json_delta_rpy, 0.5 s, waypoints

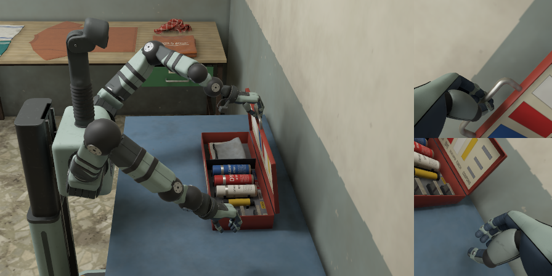R 490 -310 155, 16 7 -99, 93 33 17, 19, tips 12 23 104, 18 55 105, 4 55 106, -11 55 102. L 651 119 297, 47 0 -88, -88 0 -47, 0, tips 13 -37 103, 17 -43 105, 4 -39 104, -11 -41 103. Base. Camera 317 -1406 1132, 8 85 -52, 100 -8 3

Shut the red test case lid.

{"right": {"position": {"x": -0.7, "y": -0.1, "z": 0.3}, "thumb": {"thumb_x": 0.0, "thumb_y": -0.8, "thumb_z": 0.0}, "index": {"index_x": 0.0, "index_y": 0.1, "index_z": 0.0}, "middle": {"middle_x": 0.0, "middle_y": -0.1, "middle_z": 0.0}, "ring": {"ring_x": 0.0, "ring_y": -0.1, "ring_z": 0.0}}, "left": {"position": {"x": -13.7, "y": 0.5, "z": 0.4}, "rotation": {"roll": 0.0, "pitch": -1.2, "yaw": 0.2}, "thumb": {"thumb_x": 1.7, "thumb_y": -16.5, "thumb_z": -7.4}, "index": {"index_x": -0.7, "index_y": 10.0, "index_z": -4.2}, "middle": {"middle_x": -0.6, "middle_y": 3.3, "middle_z": -1.8}, "ring": {"ring_x": 0.0, "ring_y": 3.1, "ring_z": -1.1}}, "base": {"forward": -0.2, "left": 0.0, "turn_left": 0.0}}
